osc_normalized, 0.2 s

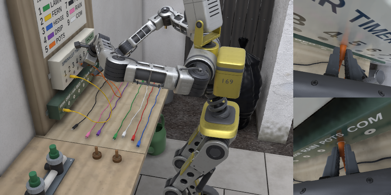R 613 -113 94, 69 34 -64, 5 -91 -42, 11. L 610 11 208, 61 -31 -73, 5 -90 42, 11. Base. Camera -68 1314 909, 23 -82 -53, -96 -27 0

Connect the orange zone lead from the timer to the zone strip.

[-0.002, 0.000, 0.000, 0.003, -0.004, -0.001, 1.00, 0.003, 0.003, -0.001, 0.000, 0.000, 0.000, 1.00, -0.003, 0.000, 0.000]
